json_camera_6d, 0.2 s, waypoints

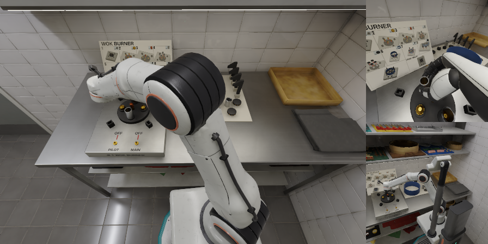R -265 -143 833, -32 22 92, 77 -51 39, 28, tips 24 40 176, 34 90 178, 9 90 177, -15 61 80, -31 60 72. Base. Camera 711, 0 -61 -80
{"arm": {"position": [-0.265, -0.143, 0.833], "rotation": [-0.551, -0.834, 0.006, 0.770, -0.506, 0.390], "gripper": 0.028, "thumb": [0.024, 0.040, 0.176], "index": [0.034, 0.090, 0.178], "middle": [0.009, 0.090, 0.177], "ring": [-0.015, 0.061, 0.080], "little": [-0.031, 0.060, 0.072]}, "base": [0.000, 0.000, 0.000]}

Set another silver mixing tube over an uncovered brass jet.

{"arm": {"position": [-0.263, -0.139, 0.837], "rotation": [-0.554, -0.832, 0.011, 0.767, -0.506, 0.395], "gripper": 0.013, "thumb": [0.022, 0.056, 0.173], "index": [0.032, 0.082, 0.176], "middle": [0.008, 0.085, 0.175], "ring": [-0.015, 0.061, 0.079], "little": [-0.031, 0.059, 0.072]}, "base": [0.000, 0.000, 0.000]}
